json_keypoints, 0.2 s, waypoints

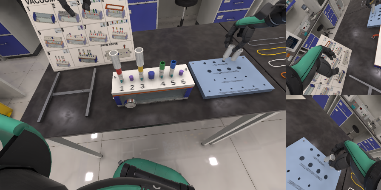R 675 -185 919, 0 -1 -100, 84 54 0, 17, tips 15 31 124, 23 64 125, 6 62 126, -9 40 61, -21 40 55. L 507 351 1086, 0 0 -100, -94 34 0, 36, tips 15 -21 124, 24 -72 125, 7 -73 125, -10 -40 66, -22 -39 59. Base. Head 17 46. Camera 154 24 1230, 52 21 -83, 29 -96 -5
{"right": {"points": [674.7, -183.9, 1039.3, 659.1, -195.0, 919.4, 690.4, -175.0, 919.2], "thumb": [15.0, 30.6, 124.2], "index": [23.3, 63.6, 125.1], "middle": [6.3, 61.8, 125.6], "ring": [-9.5, 40.3, 60.8], "little": [-20.9, 39.6, 55.3]}, "left": {"points": [506.7, 351.5, 1206.5, 480.7, 360.9, 1086.4, 533.4, 341.7, 1086.6], "thumb": [14.7, -21.3, 124.3], "index": [24.1, -72.1, 125.3], "middle": [6.6, -72.7, 125.4], "ring": [-9.9, -39.9, 65.9], "little": [-21.7, -39.5, 59.0]}, "base": [0.0, 0.0, 0.000], "head": [0.300, 0.800]}

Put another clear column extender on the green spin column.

{"right": {"points": [652.4, -160.5, 1072.9, 642.9, -167.5, 952.9, 661.5, -155.6, 952.8], "thumb": [16.0, 35.5, 123.2], "index": [22.9, 61.8, 124.4], "middle": [6.3, 58.8, 124.6], "ring": [-10.5, 41.3, 59.6], "little": [-20.8, 40.2, 54.6]}, "left": {"points": [506.4, 351.5, 1206.6, 480.5, 360.9, 1086.5, 533.1, 341.7, 1086.8], "thumb": [14.8, -21.4, 124.3], "index": [24.0, -71.7, 125.3], "middle": [6.6, -72.8, 125.4], "ring": [-9.9, -39.9, 65.8], "little": [-21.3, -39.6, 58.6]}}
